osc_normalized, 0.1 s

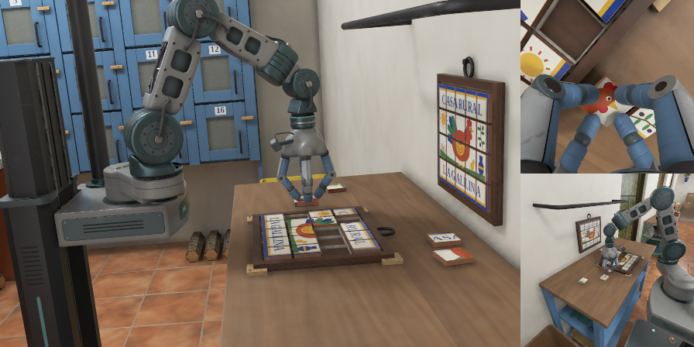R 474 -26 867, 0 0 -100, 4 100 0, 30, tips 0 -25 156, 25 0 156, 0 24 156, -25 0 156. Base. Camera 354 -1337 1224, 1 97 -22, 100 -3 -8

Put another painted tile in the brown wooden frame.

[0.000, -0.008, 0.012, 0.000, -0.001, -0.035, 0.80, 0.000, 0.000, 0.000, 0.000, 0.000, 0.000, 0.000, 0.000, 0.000, 0.000, 0.000, 0.000, 0.000, 0.000, 0.000]
